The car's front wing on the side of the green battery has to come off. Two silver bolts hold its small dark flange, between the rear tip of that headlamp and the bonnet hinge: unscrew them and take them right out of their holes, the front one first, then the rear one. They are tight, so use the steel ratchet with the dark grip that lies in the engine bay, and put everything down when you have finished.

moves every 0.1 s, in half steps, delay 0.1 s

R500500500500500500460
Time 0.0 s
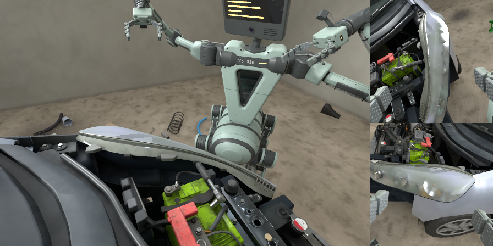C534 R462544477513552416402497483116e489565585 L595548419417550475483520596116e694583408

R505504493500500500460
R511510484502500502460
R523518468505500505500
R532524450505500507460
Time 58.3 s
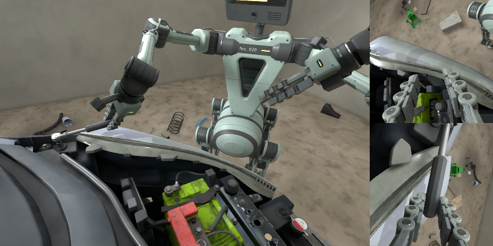C534 R444586386442577526453442566019e475532452 L563560374440572535578542546037e658565388

R442498564500436498500
R419498570500420498500e408484667
R403500563500414500500e421506684
R392502544502412502500e443534668
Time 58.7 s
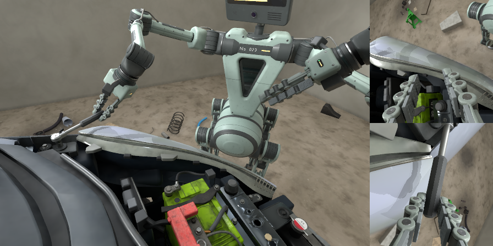C534 R429586399438578492424443533019e455530488 L563559375440572535578542546037e658566388

R389502529502414502500e464548646
R403502512500426502500
R423502501501442504500
R455500497501468504500
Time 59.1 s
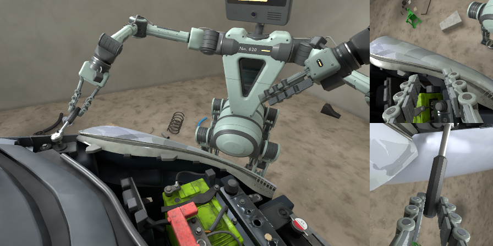C534 R409586403452578459419443486019e449539512 L563559375440572535578542546037e658565388

hold
R498500500
hold
R502500502500504500500
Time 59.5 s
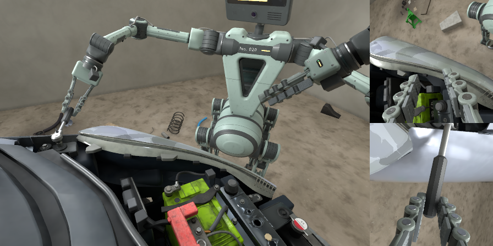C534 R407586402454577457420442482019e449540513 L563559375440572535578542546037e658565388

R523500504500520500500
R551500504502540500500
R582498494502560500500
R603500483502578498500e525446380
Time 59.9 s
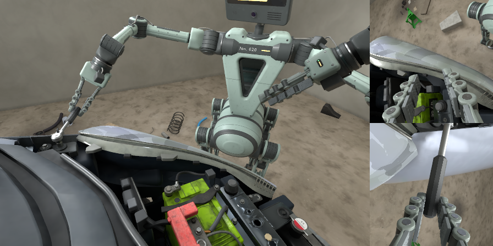C534 R417586403443577472419442506019e450536505 L563559375440572535578542546037e658565388

R607500464500586498500e546442340
R601498449500586498500
R585500437500580500500
R569500430500572500500
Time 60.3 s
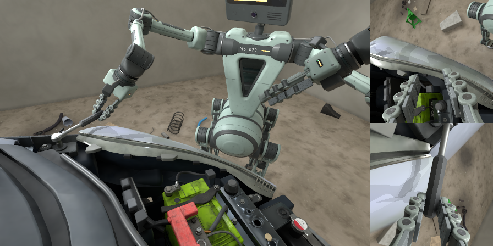C534 R439586393438577514439442553019e464528468 L563559375440572535578542546037e658565388

R554500432498562500500
R539502441496550501500
R520502464496528501500
R497500505498492500500
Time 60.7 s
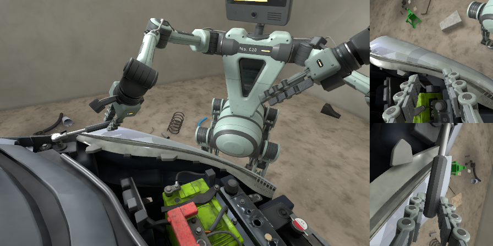C534 R448586381448577536464442573019e483534444 L563559374440572535578542546037e658565388

R476498538498462500500
R457496556498444498500
R446498564500436498500 L500500500
R429500563502428500500
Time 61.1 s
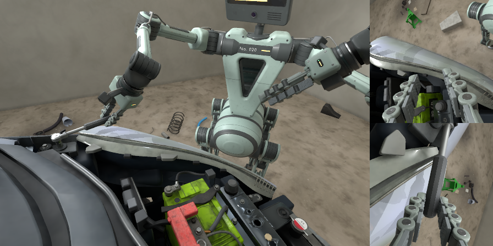C534 R440586392438577513440443555019e464528468 L563559375440572535578542546037e658566388

R411502560502418500500
R398500547502414500500e441530670
R395502530502416500500
R403502514502424502500
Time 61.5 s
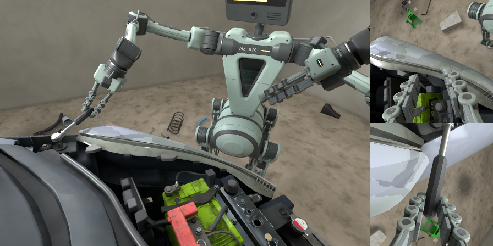C534 R416586403446578469418443502019e451535504 L563559375440572535578542546037e658566388

R419502501500436502500
R449502496500460502500
R502500500501502504500
R553500501502540502500
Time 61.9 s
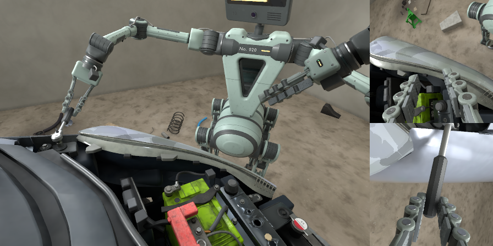C534 R408586403452577458419443486019e449540512 L563559375440572535578542546037e658566388

R590498495502568502500
R608498482502584500500
R611500461502590498500
R602500444500588498500
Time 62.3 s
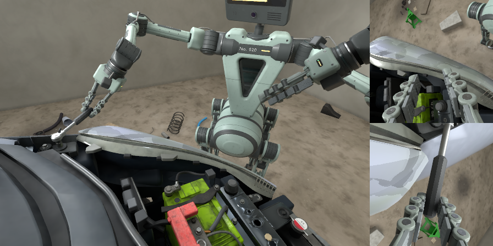C534 R430586399437577494425442533019e455531487 L563559375440572535578542546037e658565388

R582500435498580500500e581486330
R568502432498572500500e592502347
R550502435496560501500
R537502443498548502500 L498500500
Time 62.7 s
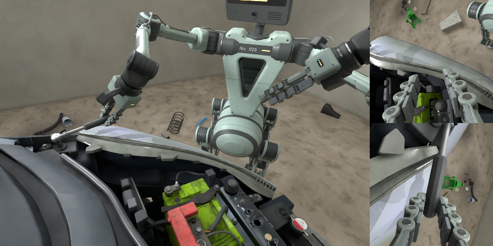C534 R446586384446578532458442570019e475531452 L563559375440572535578542546037e658565388

R520500464498528502500
R499500504498492500500
R476498538498462500500
R457496558498444498500
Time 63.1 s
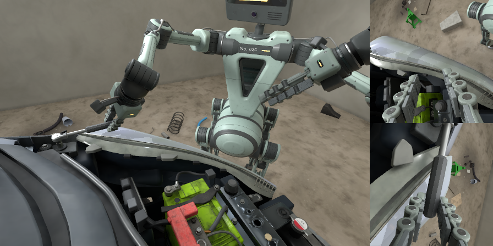C534 R445586385443577529455442568019e475532452 L563559375440572535578542546037e658565388

R446498564500436498500
R429500563500428498500
R410502558502418500500
R398500547502414500500
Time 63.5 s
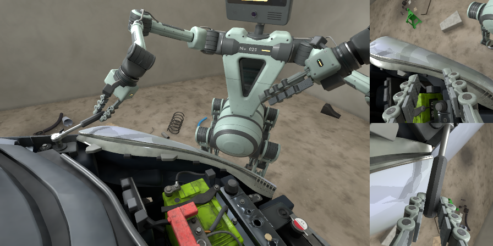C534 R427586400439578488422443527019e455531487 L563559375440572535578542546037e658565388

R395502528502416502500 L500502498
R403502512502422502500
R421502501500436502500
R451502496501460504500
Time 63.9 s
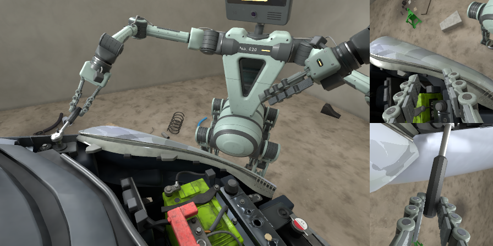C534 R409586403453578460418444487019e449540512 L563559375440572535578542546037e658565388

R504500501501502504500
R553500503502540502500e505474467
R588498493502566502500e513450419
R605498482502582500500
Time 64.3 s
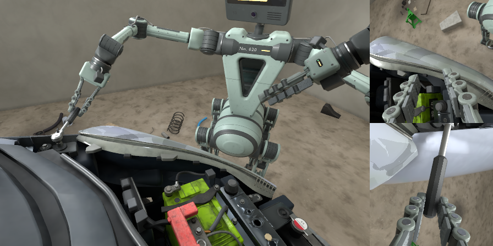C534 R417586403443577472419442506019e450536505 L563559375440572535578542546037e658565388

R607498464502588498500
R601500447500588498500
R584500435498580500500
R568502432498572500500
